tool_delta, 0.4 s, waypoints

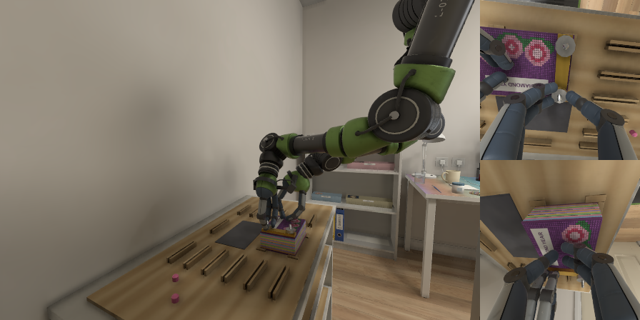R 145 270 702, -35 90 -26, 84 18 -50, 4, tips 0 -11 145, 12 10 147, -12 10 146. L 76 269 640, 0 100 0, -47 0 -88, 14, tips 0 17 144, 12 -12 146, -12 -15 146. Base. Camera 357, 0 11 99, 100 3 0

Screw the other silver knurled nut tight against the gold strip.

R505503506499501500509t500499500i500517505m500500500 L499501499500500512486t500492497i500509497m500509497 B500500500
